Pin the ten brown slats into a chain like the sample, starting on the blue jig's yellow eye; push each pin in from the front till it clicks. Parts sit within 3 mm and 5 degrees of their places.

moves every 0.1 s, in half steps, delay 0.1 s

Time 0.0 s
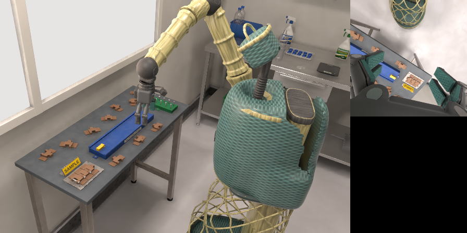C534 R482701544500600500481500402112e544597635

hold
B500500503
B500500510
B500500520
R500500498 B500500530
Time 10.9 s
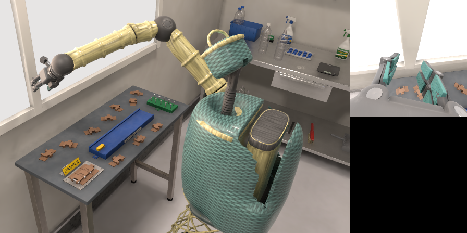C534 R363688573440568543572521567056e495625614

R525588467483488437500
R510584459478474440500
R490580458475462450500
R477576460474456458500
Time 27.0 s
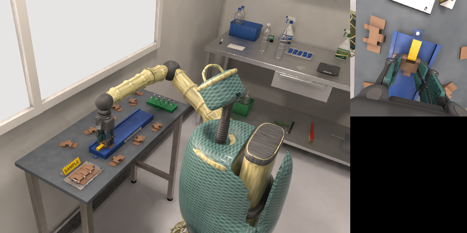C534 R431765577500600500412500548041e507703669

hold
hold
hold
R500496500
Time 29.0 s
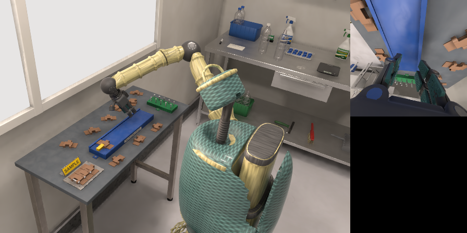C534 R455753636543582537434501575044e533668666

R545494608522518475500e488414401
R543492609520518475500e474432401
R541494607520516475500e464464426
R541496607518516474500e454484441
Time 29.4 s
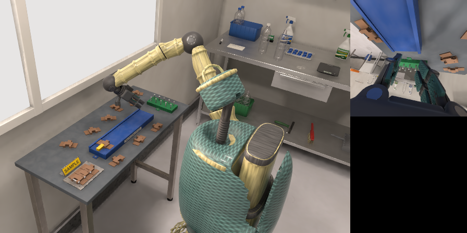C534 R465752660563566541445501584044e531651647

R543496609516518472500e444496441
R542494603516516472500e438510451
R537494592516514474500e442518465
R530498575511510479500e447522474
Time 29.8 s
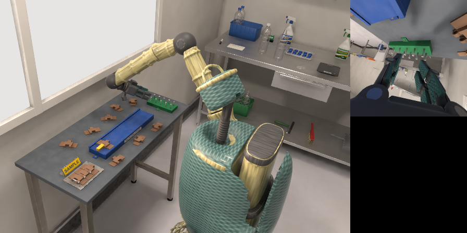C534 R474751681578549538456501590044e520650636

R521498553508508485500e457520476
R512498532505504491500e471514480
R506498515e484506488
hold
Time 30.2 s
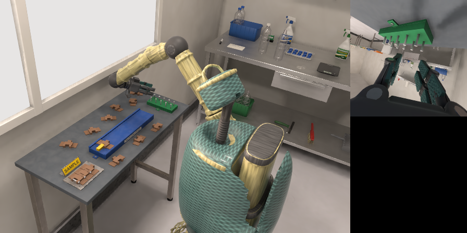C534 R480751696587535534464500593044e511654631

R500500500
hold
R500502500500500500478
R502520500500500498500
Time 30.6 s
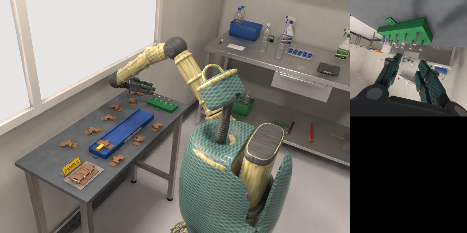C534 R480751696587534534463500593044e511654631

R502538498
R502542498
R502532500
R502520498
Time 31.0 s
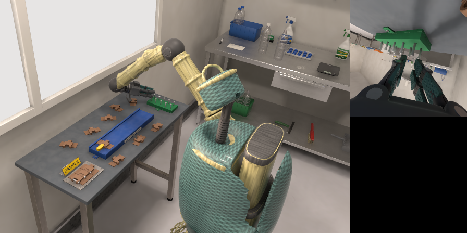C534 R480758696588533534463500593022e508657632

R500514498500500500478
hold
hold
R500498500
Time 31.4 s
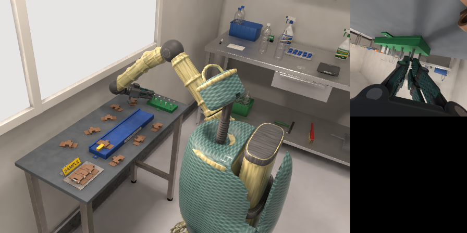C534 R480761696588533534463500593008e507659633

R500496500
R500476500
R500454498
R498440486499502504500
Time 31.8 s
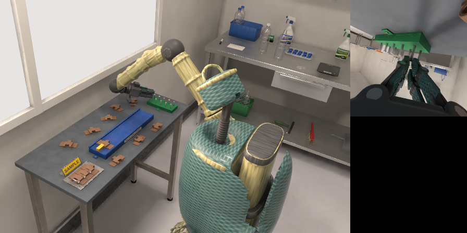C534 R480757696588533534463500593008e508658633

R494440469497506508500
R489462440493512517500e527462478
R483488411492518525500e530462476
R480504390491520531500e535464481
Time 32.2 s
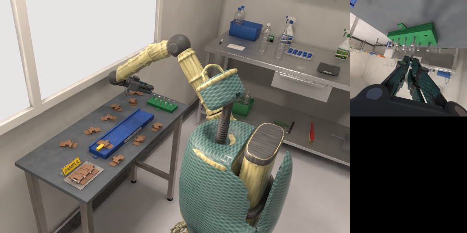C534 R479748689586541530468500595008e514650629

R476510383489522537500e541464484
R476510383491522537500
R477510381493522537500
R477512381492524539500e562470515
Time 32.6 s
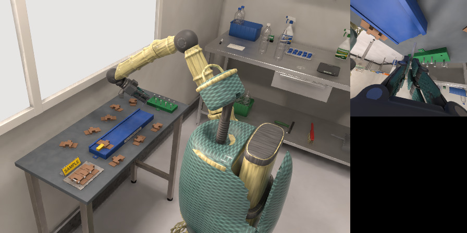C534 R473749661574566513484499599008e522642624

R476512383494524540500e581488566
R478512386495524538500e587508599
R476510383497524538500e580524606
R475508379498522540500e566536603
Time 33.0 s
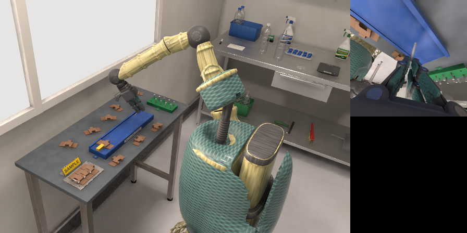C534 R468752636554584501500499600008e537638634

R475508381500522538500e550536584
R476510383500524538500e532522547
R474512385502524539500e518504517
R474508383504522539500e507482481
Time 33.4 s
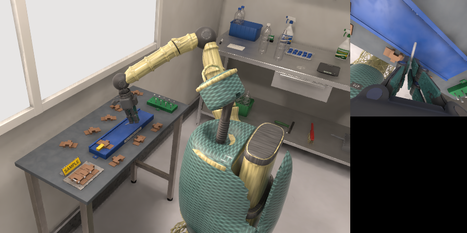C534 R463754613530595497515499599008e547644649

R475510381507522537500e497478467
R476512385509522538500e490470446
R477512394509520536500
R479514406508516529500
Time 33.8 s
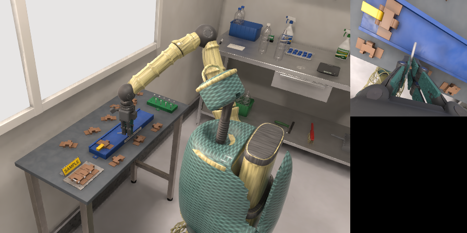C534 R457756585499600501533499594008e546639640

R479520420508514525500e475464407
R479526436507512521500e470480427
R483528449506510517500e472482425
R485528453506510515500
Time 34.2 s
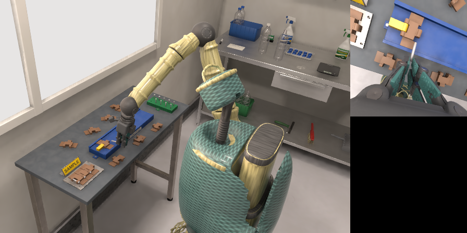C534 R453760571484598508541499591008e541630620

R486524458506508513500
R488518468505506511500
R492510483503504507500
R497504493
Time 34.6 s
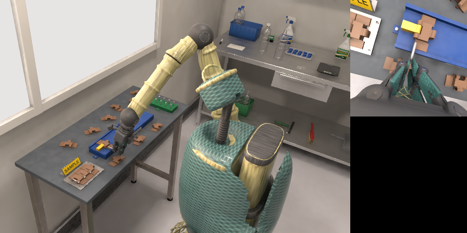C534 R449765561474596514548500588008e537626601

R500502498500500502500
hold
hold
R496502501
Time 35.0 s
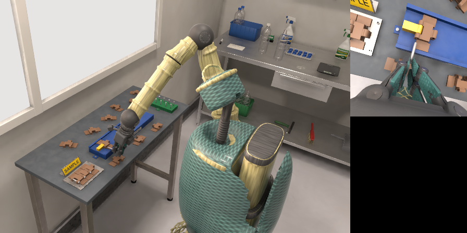C534 R449766561473595514548500588008e536625598

R489504505
R489502506
R491500505
R491500505
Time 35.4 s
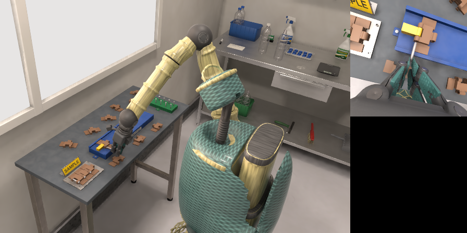C534 R447766562474595514548500588008e535626599

R491500505
R493500503
hold
hold
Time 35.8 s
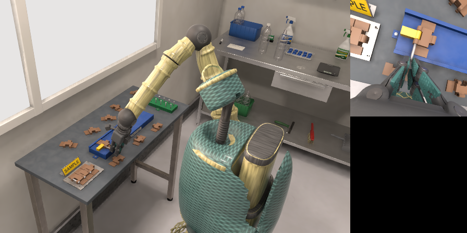C534 R446766563474595514548500588008e534627600

R493500503
R485500508
R482500510
R484500510
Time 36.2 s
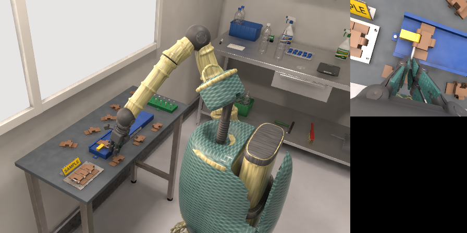C534 R444766564473595514548500588008e533627600

R489500506
R493500503500500500510
R496500501
hold
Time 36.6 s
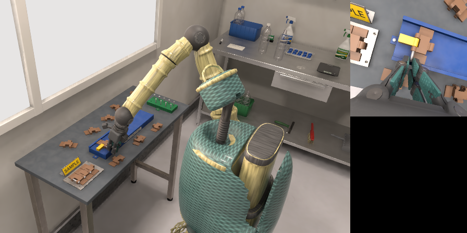C534 R442766565474595514548500588016e532628602

hold
R500502500500500498500
R504500499492500487500
R511498495486500474500
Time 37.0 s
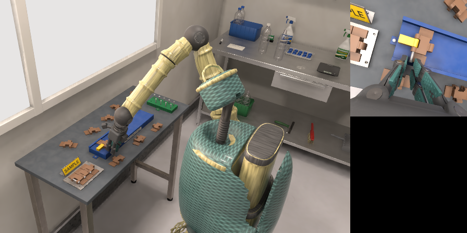C534 R442766565474596514548500588018e532629603

R510498497483500467500
R511496494482500469500
R509496491485500476500
R507498495490500482500
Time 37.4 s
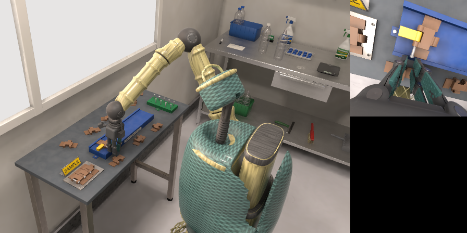C534 R444766564495600503548500588018e525639622

R502498498495500491500
hold
hold
R500500498500500500482
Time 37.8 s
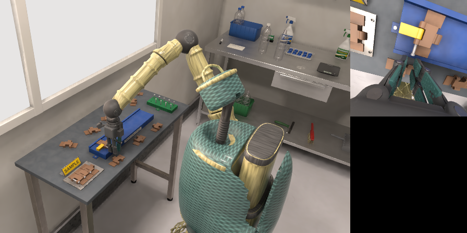C534 R445765563503600498548500588018e523643627

hold
hold
R502500500
R500500502
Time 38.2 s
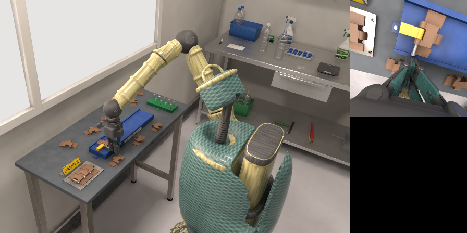C534 R445765563503600498548500588000e523643627

R489502506
R480502511
R476502511
R476502511
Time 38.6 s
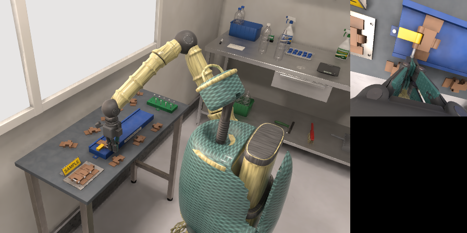C534 R443766565503600498548500588000e522644628

R478502513
R480500513e494502497
R482500510
R485502506
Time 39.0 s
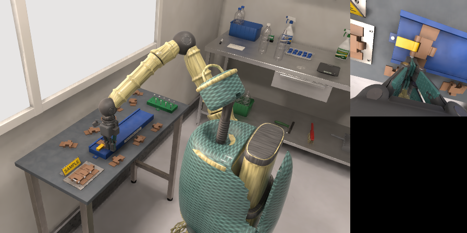C534 R439766566504600498548500588000e520645628

hold
hold
R496500501
R505500497
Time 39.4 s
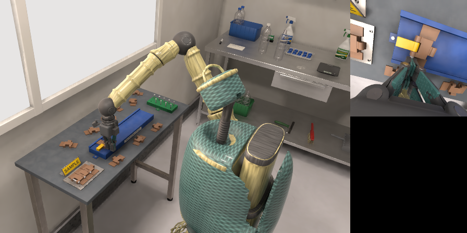C534 R439766566505600498548500588000e519646628

R513496492
R518488490500498500500
R501476496500488500500
R479468503500476500500
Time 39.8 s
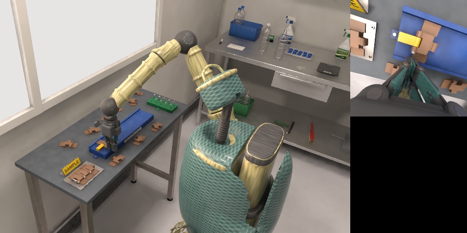C534 R441764565503600498546500589000e522644628

R462468509500464500500
R452472511500454500540
R446484512500446502540
R439496515502442502540
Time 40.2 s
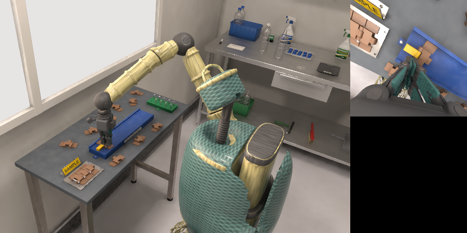C534 R434758567503600499523500597000e519649633

R439500515502442502537e460544514
R439500513500442502500e462544515
R441500514500442502500
R439500515500442502500
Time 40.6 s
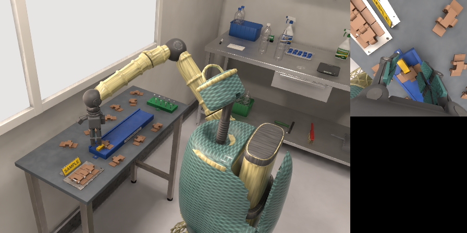C534 R419757571502600500473500596056e511659637

R439502513500442502500
R440500511500442502500
R439500513500442502500
R439500515500442502500
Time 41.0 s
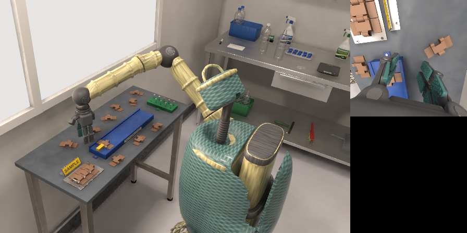C534 R407757573502600501439501579056e502670640

R441502516500442502500
R441502514500442502500
R446510510500446502500
R450518511500452502500
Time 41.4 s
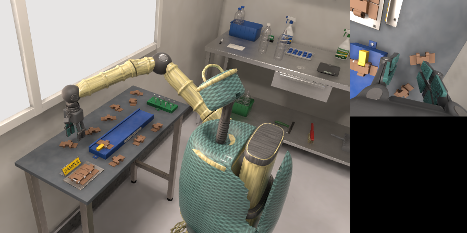C534 R393758577501600500408501540056e494680640

R456526512500458502500
R464530509500466502500
R475526504500476502500
R484514502500484500500
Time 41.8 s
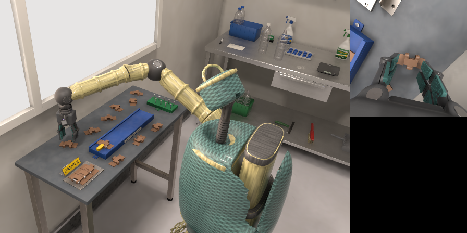C534 R384764579500600500401500511056e487689639

R494506501500492500500
hold
hold
R500498500
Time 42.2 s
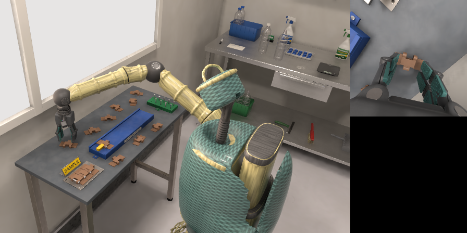C534 R382765580501600500400501506056e486692638

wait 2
R502508500
R502518500e500500500
R502530502
R500534502
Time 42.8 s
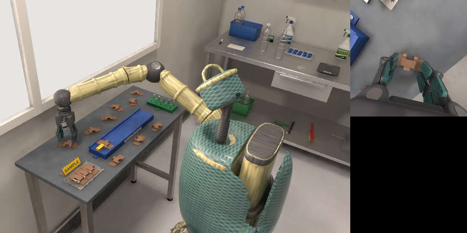C534 R382766580500600500400500506056e486692638

R500526502
R502516502502500502476
R502508500
R500502498500500500500
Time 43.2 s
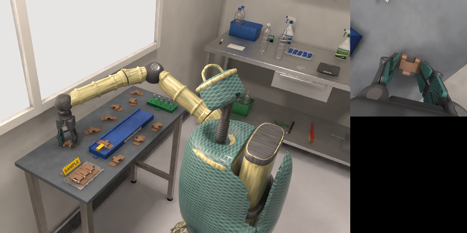C534 R382772580500600500400500506056e485694639

hold
R500498500
R500484500
R502466500
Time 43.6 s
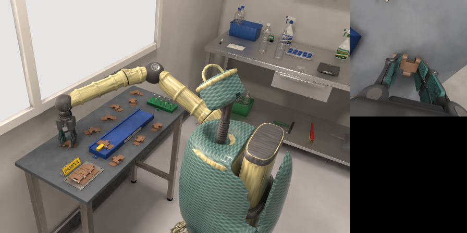C534 R383773580500600500400500506041e485694639

R506446499
R514436502500502500500
R536444505500508500500
R561462509500514500500
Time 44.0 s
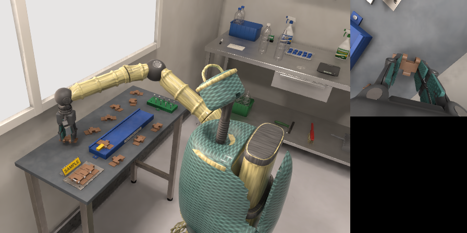C534 R384762580500600500400500507041e488689639

R587478515500520500500
R607490517500524498500
R615498519498526498500
R616500519498526498500
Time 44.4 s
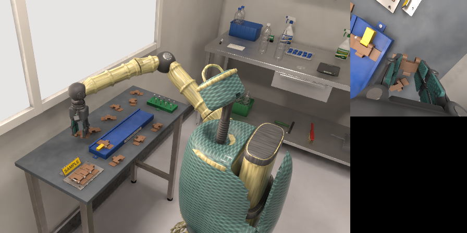C534 R402757583499600501402499521041e501680649

R615502519500526498500
R609504516500524498500
R591514513499520496500
R569522512499516496500e545486523
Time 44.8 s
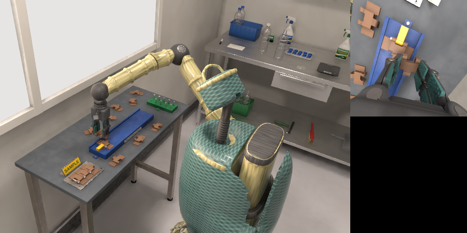C534 R427757587499600501408498539041e519673660

R543524508500512498500e529492512
R526516502e513498508
R512508500500502500500
hold
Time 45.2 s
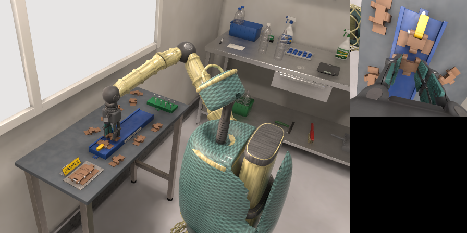C534 R438761589500600500412500547041e526671664

hold
hold
R500508502500500498500
R501514504
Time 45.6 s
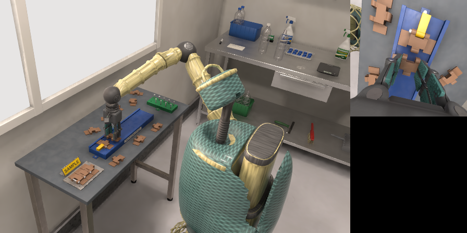C534 R438762589500600500412500548041e526671664

R497512504
R493508503
R494508499
R497510495
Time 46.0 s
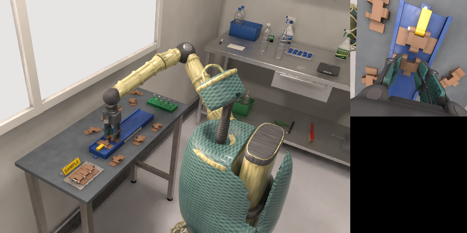C534 R438764590501600500412500548041e525673665

R497506493
R497506492
R495504489
R494504487
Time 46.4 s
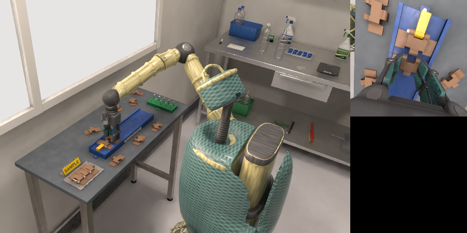C534 R437765589500600501412500548041e524673664

hold
hold
hold
R497504492
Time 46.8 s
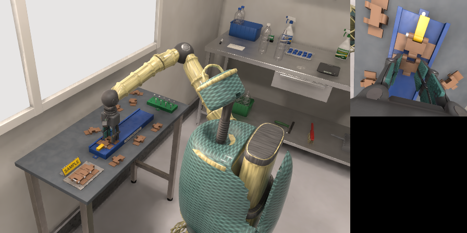C534 R436765587500600500412500548041e523673663

R494504487
R495504489
R499504494500500498512
hold
